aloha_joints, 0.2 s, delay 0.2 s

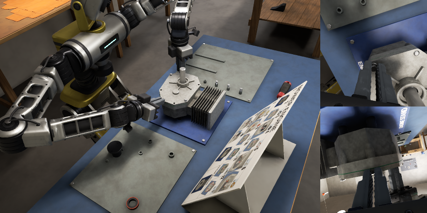R joints 94 71 -107 126 -36 25 112, 378 -89 934, 18 91 -37, -98 20 0, 5. L joints 121 34 -108 115 -66 80 131, 367 103 948, 0 0 -100, 83 -56 0, 9. Torso joints 314. Base. Camera 770 -687 1577, -40 61 -68, 87 49 -7
[2.120, 0.597, -1.886, 2.001, -1.156, 1.402, 2.279, 0.08, 1.642, 1.247, -1.861, 2.203, -0.623, 0.437, 1.959, 0.05, 0.314, 0.000, 0.000, 0.000]

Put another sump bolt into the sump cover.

[2.020, 0.622, -1.774, 2.007, -1.219, 1.480, 1.377, 0.00, 1.642, 1.238, -1.864, 2.203, -0.625, 0.431, 1.963, 0.07, 0.314, 0.000, 0.000, 0.000]
